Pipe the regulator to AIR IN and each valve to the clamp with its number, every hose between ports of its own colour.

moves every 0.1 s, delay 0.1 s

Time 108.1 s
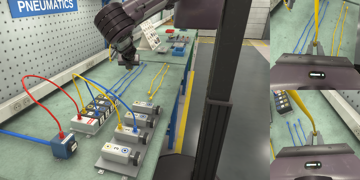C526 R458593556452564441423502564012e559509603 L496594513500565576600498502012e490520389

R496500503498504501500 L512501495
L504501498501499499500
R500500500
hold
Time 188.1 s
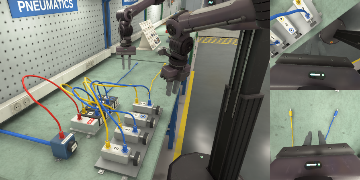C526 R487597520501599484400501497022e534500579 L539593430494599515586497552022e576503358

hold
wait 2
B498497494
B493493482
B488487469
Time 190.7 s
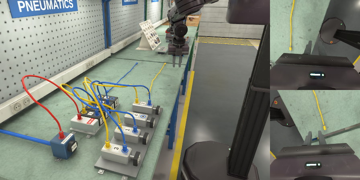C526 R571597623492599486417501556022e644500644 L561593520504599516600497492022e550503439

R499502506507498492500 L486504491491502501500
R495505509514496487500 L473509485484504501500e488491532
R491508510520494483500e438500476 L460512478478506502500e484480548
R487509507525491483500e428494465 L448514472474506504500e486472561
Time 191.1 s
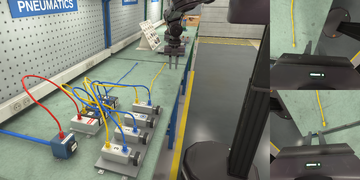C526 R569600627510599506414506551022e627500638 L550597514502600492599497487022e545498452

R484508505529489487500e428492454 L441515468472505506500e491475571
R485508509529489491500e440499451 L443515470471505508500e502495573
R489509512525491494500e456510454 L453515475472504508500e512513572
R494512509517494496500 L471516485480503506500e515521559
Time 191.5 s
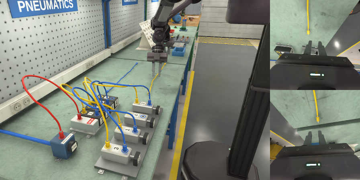C526 R562605631521586546408501539022e602500619 L525604501492587451598499481022e545494482

R498514506510496497500 L485515494489502504500e514521537
R500509503 L495510496495501502500
hold
hold
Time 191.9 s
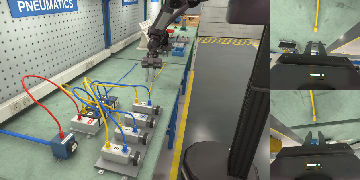C526 R561609633521581554407500536022e598504613 L520608500488581442598500480022e548500491

L502500499500501500500
hold
R501500499 L501501499
R501507499501500500500 L501507499
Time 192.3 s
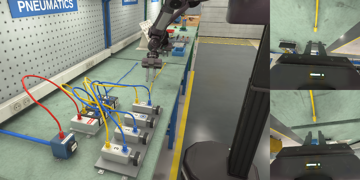C526 R561609633521581554407500536022e598504613 L520609499487581442598500479022e548500492

R501515498 L501515498500499500500
R501524498 L500524498
R500528499 L500530499
R501525499 L501527499
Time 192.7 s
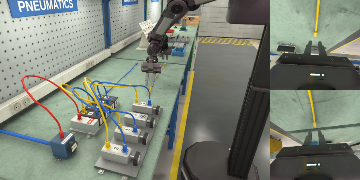C526 R560619632522581555407500536022e597512607 L520619499488581442598500480022e552509495

R501519499 L502519499
R501514499 L502514499
R502510499 L502511499
R502505499 L501505499
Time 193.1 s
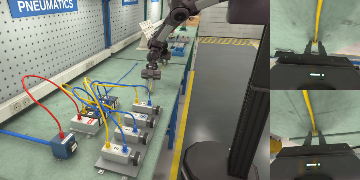C526 R560626632521581555407500536022e597518601 L520626499488581442598500480022e556515498

hold
hold
R501501499500500501478 L501501499500500500478
hold
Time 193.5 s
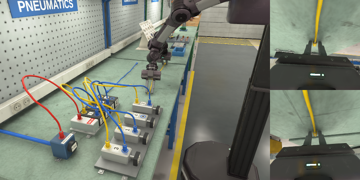C526 R560626632521580556407500536022e597518601 L520626499488581442598500480022e556516498

hold
hold
hold
hold
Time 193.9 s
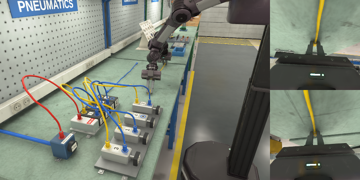C526 R561626632521581555407500536012e597518601 L520626499488580442598500480012e556516499

hold
hold
R499494498498500501500 L501494500503500499500
R498485496494500502500 L502485503507500498500e481480479
R498472491488500505500 L504472510513500498500e473469461
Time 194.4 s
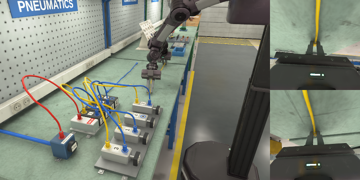C526 R559624631520583552407500536012e598514606 L520624500489583446598500479012e552511494

R497463483483500508500 L507462518519500497500e473462450
R496462477478501510500 L510460527525500496500
R494467474474501511500 L513465533528500495500
R491474473472501512500 L515471537529499495500
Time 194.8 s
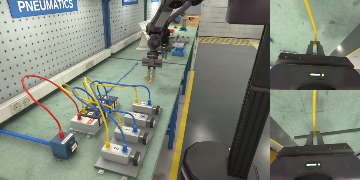C526 R557609623507597523407498537012e609499627 L524608512493597478598502479012e543495470

R489480472472502513500 L515477539529499495500
R487484472473502514500 L516482540529500496500
R486486471473503514500 L519484542530500496500
R485487470473504514500 L523484543530499496500
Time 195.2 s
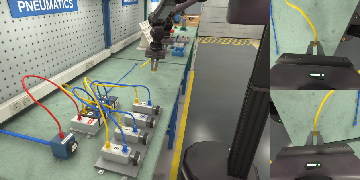C526 R551601610488598483409496541012e624498638 L531599530499598522598505482012e545494451

R484487471473505514500 L526484543530499496500
R482488475474507514500 L532486542530499496500
R479490480475509514500 L537487539530499495500
R477493491478512513500 L541489528528499495500
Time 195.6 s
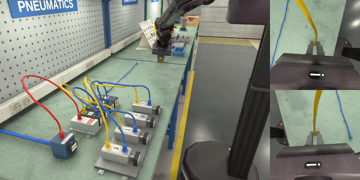C526 R543596599466579450415496552012e634504640 L544592549503579562599507487012e550502439

R477495502483514511500 L544492515525499495500e515522481
R482498509489512507500 L537496503519499495500
R489500510494509504500 L525499496511499496500
R495501506498505502500 L513501495505500498500
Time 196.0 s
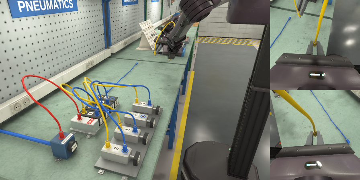C526 R535595602448564444425498566012e638510640 L558589552506558581599504490012e556509431

hold
hold
L501500500500500500500
hold
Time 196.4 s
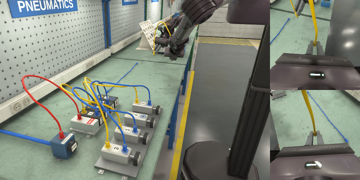C526 R534595603447564444426498568012e638510640 L559590552506557582599503490012e556509430

hold
L502499498
R501499498 L502500498
hold
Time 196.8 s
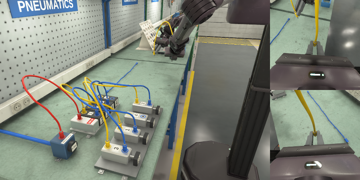C526 R534595603447564444426498567012e638510640 L559590552506557582599504490012e556509430

hold
hold
L501499499
hold
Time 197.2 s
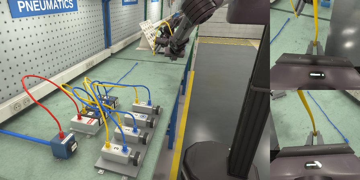C526 R534595603447564444426498567012e638510640 L560590552506557582599503490012e556509430

hold
B501501503
B503502510
B506503522
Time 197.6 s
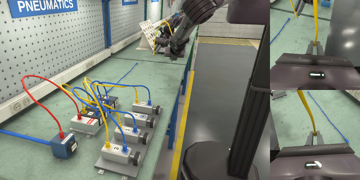C526 R533595601448564444425498567012e636510639 L559590550505557582600504491012e557509429

B509504534
R499500497500500500500 B512506546
B515508555
B517510563
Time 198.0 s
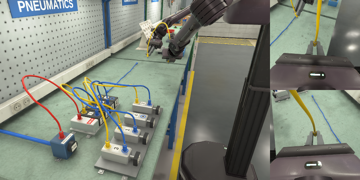C526 R516595583456564437417498556012e613511635 L549590537494557582600504505012e563509416

B518511568
B518511572
R502498499 B519511575
B519511575
